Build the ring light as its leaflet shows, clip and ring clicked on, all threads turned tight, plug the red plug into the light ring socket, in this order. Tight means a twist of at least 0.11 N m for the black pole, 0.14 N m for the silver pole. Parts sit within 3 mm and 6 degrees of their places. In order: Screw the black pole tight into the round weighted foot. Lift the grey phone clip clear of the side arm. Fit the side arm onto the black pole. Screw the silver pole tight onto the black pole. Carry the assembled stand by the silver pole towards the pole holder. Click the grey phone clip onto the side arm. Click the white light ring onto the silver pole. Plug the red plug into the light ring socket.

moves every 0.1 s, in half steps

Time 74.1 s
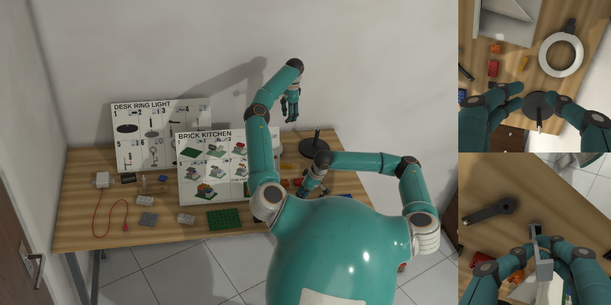C542 R586838562482598512430497428000t500493645i512509646m488509646e671781546 L570790633500600500465500594027t500523645i512478647m488478646e534746570

R500474500
R500474500
R500484500
hold
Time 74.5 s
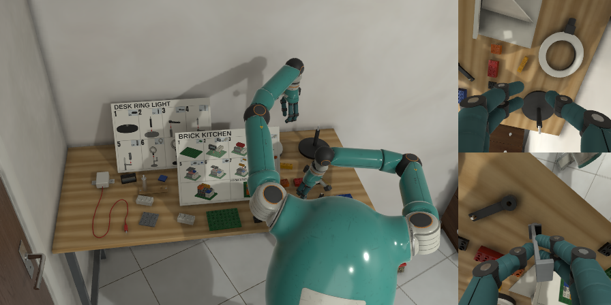C542 R586833562482598513430497428000t500493645i512509646m488509646e671778547 L570790633500600500465500594027t500523645i512478647m488478646e534746570

hold
R502476499 L508512477500496500500t500505500i500496500m500496500
R506452498 L518526452500490500500t500509500i500491500m500491500
R521432494 L526540428500482500500
